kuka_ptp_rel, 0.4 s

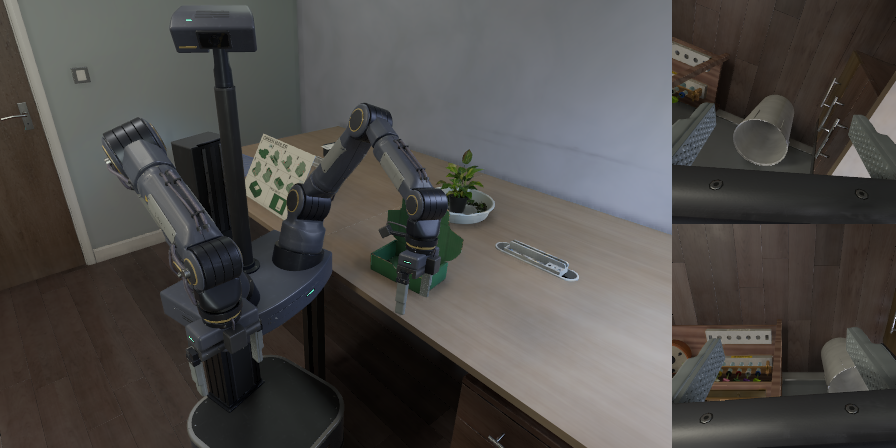R joints 14 5 -6 100 -20 69 -4, 376 -392 263, 0 0 -100, 17 99 0, 100. L joints -21 39 4 79 -13 63 29, 523 14 235, 5 -20 -98, 1 98 -20, 110. Torso joints 481. Base. Camera 860 -732 848, -53 71 -46, 80 60 0

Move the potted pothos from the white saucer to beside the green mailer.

R: PTP_REL {A1 -0.02, A2 -0.04, A3 0.01, A4 -0.03, A5 0.00, A6 0.07, A7 0.01}
L: PTP_REL {A1 13.84, A2 -5.30, A3 3.99, A4 4.96, A5 4.12, A6 -10.75, A7 -2.72}
